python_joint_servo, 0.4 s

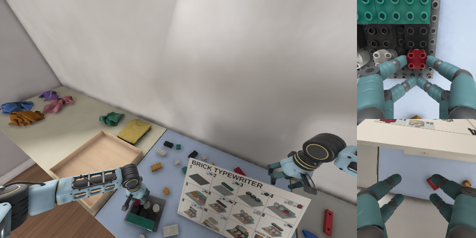R joints 73 100 -89 123 83 -75 -50, 331 -421 221, 1 0 -100, 28 96 0, 45, tips 19 -31 131, 19 30 131, -19 30 131, -19 -30 131. L joints 48 48 -92 105 55 -69 -43, 342 184 25, -6 2 -100, 30 95 0, 24, tips 19 20 129, 19 -20 130, -19 -5 126, -19 5 126. Torso joints 770. Base. Camera 133 -4 737, 74 -2 -67, -3 -100 0
right.servo_j([1.268, 1.749, -1.555, 2.148, 1.453, -1.303, -0.874])
right.gripper.move(0.045)
right.move_thumb(0.019, -0.031, 0.131)
right.move_index(0.019, 0.030, 0.131)
right.move_middle(-0.019, 0.030, 0.131)
right.move_ring(-0.019, -0.030, 0.131)
left.servo_j([0.834, 0.835, -1.604, 1.827, 0.952, -1.207, -0.749])
left.gripper.move(0.024)
left.move_thumb(0.019, 0.020, 0.129)
left.move_index(0.019, -0.020, 0.130)
left.move_middle(-0.019, -0.005, 0.126)
left.move_ring(-0.019, 0.005, 0.126)
torso.move(0.770)
base.move(0.000, 0.000, 0.000)

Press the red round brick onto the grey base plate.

right.servo_j([1.270, 1.752, -1.554, 2.151, 1.454, -1.305, -0.874])
right.move_middle(-0.019, 0.031, 0.131)
left.servo_j([0.833, 0.873, -1.591, 1.853, 0.977, -1.178, -0.775])
left.gripper.move(0.028)
left.move_thumb(0.019, 0.023, 0.130)
left.move_index(0.019, -0.024, 0.131)
left.move_middle(-0.019, -0.008, 0.126)
left.move_ring(-0.019, 0.008, 0.126)
